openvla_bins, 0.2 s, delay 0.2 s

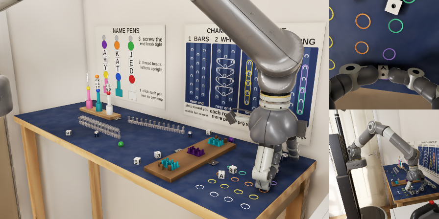R 233 160 671, 3 95 30, 55 -27 79, 11, tips 0 -20 158, 30 124 157, 0 15 160, -30 125 157. Base. Camera 336, 0 -97 -26

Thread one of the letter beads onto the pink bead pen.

127 123 127 128 127 128 0 128 129 128 128 124 131 128 128 128 128 124 130 128 128 128
